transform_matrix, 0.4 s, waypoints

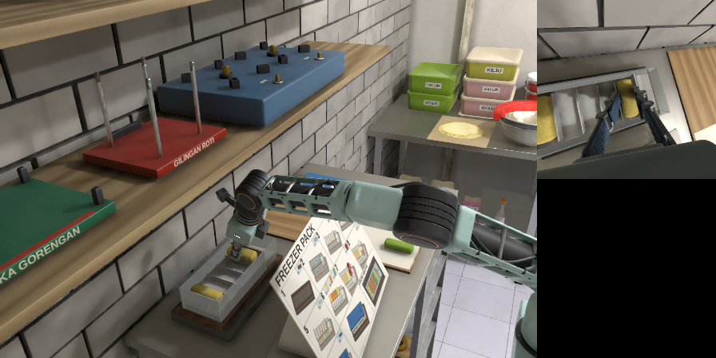R 744 59 114, 41 -32 -86, 0 -94 35, 31. Base. Camera 169 881 825, 45 -77 -46, -87 -48 -5
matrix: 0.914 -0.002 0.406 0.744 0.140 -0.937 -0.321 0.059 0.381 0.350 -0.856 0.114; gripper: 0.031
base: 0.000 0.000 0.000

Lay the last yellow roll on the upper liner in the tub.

matrix: 0.914 -0.002 0.406 0.744 0.141 -0.936 -0.321 0.059 0.381 0.351 -0.856 0.115; gripper: 0.046
